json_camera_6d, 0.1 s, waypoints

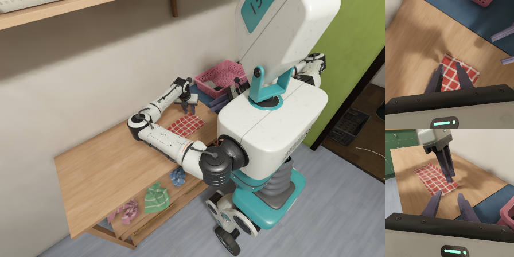R 115 -130 1026, -83 41 37, 0 -67 74, 49. L -16 -102 1051, 14 40 91, 98 9 -20, 36. Base. Camera 773, -9 -66 -75
{"right": {"position": [0.115, -0.130, 1.026], "rotation": [-0.554, -0.616, -0.560, 0.002, -0.673, 0.739], "gripper": 0.049}, "left": {"position": [-0.016, -0.102, 1.051], "rotation": [0.163, -0.913, 0.375, 0.976, 0.094, -0.196], "gripper": 0.036}, "base": [0.000, 0.000, 0.000]}

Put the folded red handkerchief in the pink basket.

{"right": {"position": [0.119, -0.128, 1.023], "rotation": [-0.522, -0.555, -0.647, -0.036, -0.744, 0.667], "gripper": 0.049}, "left": {"position": [-0.019, -0.105, 1.054], "rotation": [0.103, -0.921, 0.376, 0.986, 0.044, -0.162], "gripper": 0.036}, "base": [0.000, 0.000, 0.000]}
